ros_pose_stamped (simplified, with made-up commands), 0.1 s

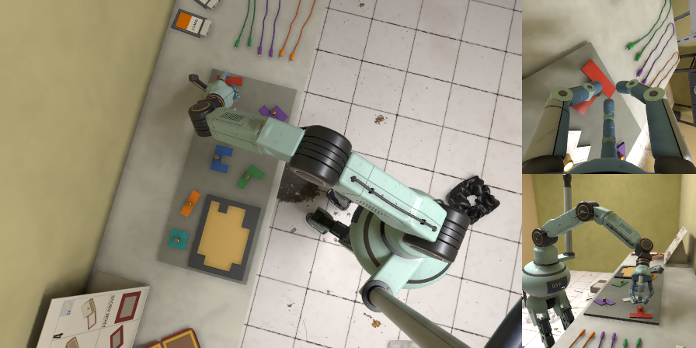R 692 11 71, 36 -61 -70, -58 -73 34, 25, tips 0 -21 147, 18 10 146, -18 10 146. Camera 342 231 1023, 7 -7 -100, -75 -66 0
pose: {position: {x: 0.6918, y: 0.0115, z: 0.0711}, orientation: {x: 0.890, y: -0.246, z: 0.275, w: 0.269}}
gripper: {position: 0.0251}
thumb: {thumb_x: 0.0000, thumb_y: -0.0208, thumb_z: 0.1469}
index: {index_x: 0.0180, index_y: 0.0102, index_z: 0.1464}
middle: {middle_x: -0.0177, middle_y: 0.0100, middle_z: 0.1464}

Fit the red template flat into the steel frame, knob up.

pose: {position: {x: 0.6917, y: 0.0101, z: 0.0661}, orientation: {x: 0.891, y: -0.247, z: 0.271, w: 0.268}}
thumb: {thumb_x: 0.0000, thumb_y: -0.0204, thumb_z: 0.1472}
index: {index_x: 0.0173, index_y: 0.0099, index_z: 0.1468}
middle: {middle_x: -0.0182, middle_y: 0.0099, middle_z: 0.1468}
